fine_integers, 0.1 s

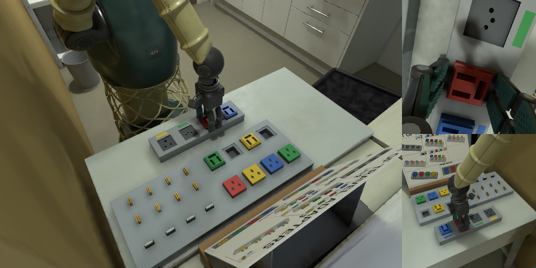R 563 14 53, -1 0 -100, -100 3 1, 64. Camera 1062 -315 705, -55 32 -77, 55 84 -4
56340,1390,5329,21826,-22470,-44,6382

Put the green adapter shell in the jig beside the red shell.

56354,1379,6111,21828,-22468,-45,6381
